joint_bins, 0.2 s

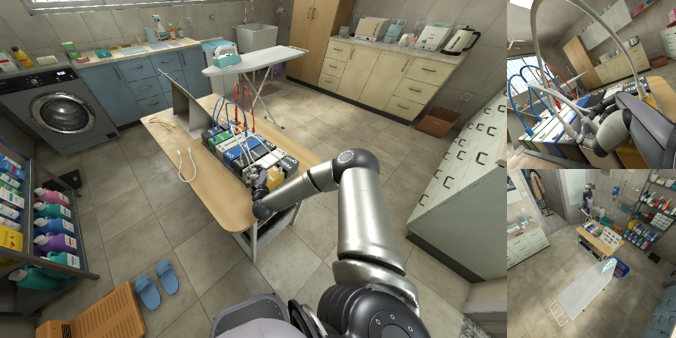R joints 100 39 37 113 -9 85 38, 575 -156 865, 91 39 -16, 40 -91 4, 3, tips 15 26 91, 16 45 92, 6 37 53, -8 36 47. Torso joints 703. Base. Head -18 48. Camera 126 -26 1374, 64 -21 -74, -31 -95 0

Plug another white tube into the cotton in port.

127 128 128 127 127 128 129 2 128 128 128 128 128 128 128 128 128 128 128 128 128 128 128 128 128 128
